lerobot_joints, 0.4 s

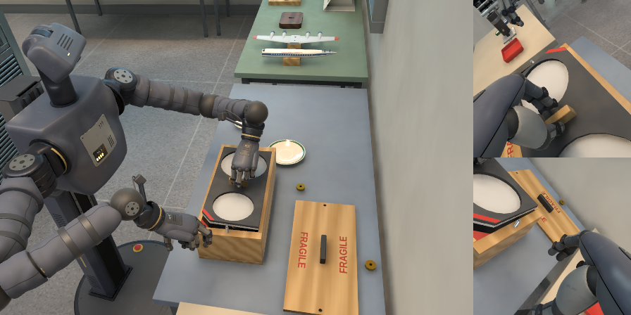R joints 90 68 -83 126 74 -64 35, 481 -213 216, 1 1 -100, 90 44 1, 76, tips 15 1 124, 24 92 126, 6 92 126, -10 40 66, -21 39 59. L joints 58 30 -44 89 92 -89 -39, 520 88 165, -11 -6 -99, -3 100 -6, 5, tips 16 -36 124, 22 -57 125, 6 -55 124, -10 -42 57, -21 -38 54. Torso joints 672. Base. Camera 851 -763 1054, -27 70 -66, 95 30 -7
{"right_j1.pos": 90.3, "right_j2.pos": 68.4, "right_j3.pos": -82.8, "right_j4.pos": 125.6, "right_j5.pos": 74.2, "right_j6.pos": -63.8, "right_j7.pos": 34.9, "right_grip.pos": 79, "right_thumb_x.pos": 14.6, "right_thumb_y.pos": 0.8, "right_thumb_z.pos": 124.4, "right_index_x.pos": 23.9, "right_index_y.pos": 91.8, "right_index_z.pos": 125.9, "right_middle_x.pos": 5.9, "right_middle_y.pos": 91.7, "right_middle_z.pos": 125.7, "right_ring_x.pos": -9.8, "right_ring_y.pos": 40.2, "right_ring_z.pos": 66.0, "right_little_x.pos": -21.5, "right_little_y.pos": 38.8, "right_little_z.pos": 59.5, "left_j1.pos": 57.7, "left_j2.pos": 30.0, "left_j3.pos": -43.7, "left_j4.pos": 89.4, "left_j5.pos": 91.5, "left_j6.pos": -88.9, "left_j7.pos": -38.6, "left_grip.pos": 6, "left_thumb_x.pos": 16.2, "left_thumb_y.pos": -35.9, "left_thumb_z.pos": 123.9, "left_index_x.pos": 21.9, "left_index_y.pos": -57.0, "left_index_z.pos": 125.1, "left_middle_x.pos": 5.7, "left_middle_y.pos": -55.4, "left_middle_z.pos": 124.3, "left_ring_x.pos": -10.3, "left_ring_y.pos": -42.2, "left_ring_z.pos": 56.6, "left_little_x.pos": -20.6, "left_little_y.pos": -38.1, "left_little_z.pos": 54.0, "t1.pos": 672.2, "forward.pos": 0.0, "left.pos": 0.0, "turn_left.pos": 0.0}

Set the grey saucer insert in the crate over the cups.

{"right_j1.pos": 90.3, "right_j2.pos": 68.3, "right_j3.pos": -82.8, "right_j4.pos": 125.5, "right_j5.pos": 74.2, "right_j6.pos": -63.8, "right_j7.pos": 34.9, "right_grip.pos": 79, "right_thumb_x.pos": 14.7, "right_thumb_y.pos": 0.9, "right_thumb_z.pos": 124.4, "right_index_x.pos": 23.9, "right_index_y.pos": 92.0, "right_index_z.pos": 125.9, "right_middle_x.pos": 5.9, "right_middle_y.pos": 91.9, "right_middle_z.pos": 125.7, "right_ring_x.pos": -9.8, "right_ring_y.pos": 40.1, "right_ring_z.pos": 66.0, "right_little_x.pos": -21.5, "right_little_y.pos": 38.9, "right_little_z.pos": 59.5, "left_j1.pos": 57.1, "left_j2.pos": 30.3, "left_j3.pos": -44.7, "left_j4.pos": 91.0, "left_j5.pos": 89.1, "left_j6.pos": -87.9, "left_j7.pos": -38.7, "left_grip.pos": 0, "left_thumb_x.pos": 21.5, "left_thumb_y.pos": -76.6, "left_thumb_z.pos": 99.7, "left_index_x.pos": 19.6, "left_index_y.pos": -35.3, "left_index_z.pos": 114.7, "left_middle_x.pos": 4.6, "left_middle_y.pos": -36.2, "left_middle_z.pos": 112.8, "left_ring_x.pos": -10.6, "left_ring_y.pos": -42.4, "left_ring_z.pos": 56.0, "left_little_x.pos": -19.8, "left_little_y.pos": -38.6, "left_little_z.pos": 54.4, "t1.pos": 672.3, "forward.pos": 0.1, "left.pos": 0.0, "turn_left.pos": 0.0}
